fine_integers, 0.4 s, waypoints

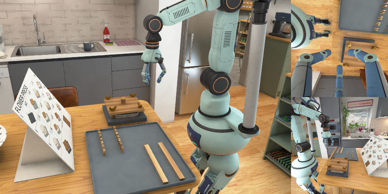R 306 -24 1157, -1 0 -100, 91 -41 -1, 50, tips 0 -33 146, 28 16 147, -29 17 147. Base. Camera 654 996 1545, -28 -87 -40, -96 29 2
30578,-2378,115737,-26332,-17018,80,5035,0,-3291,14633,2841,1614,14672,-2936,1701,14689,0,0,0

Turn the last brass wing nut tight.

done
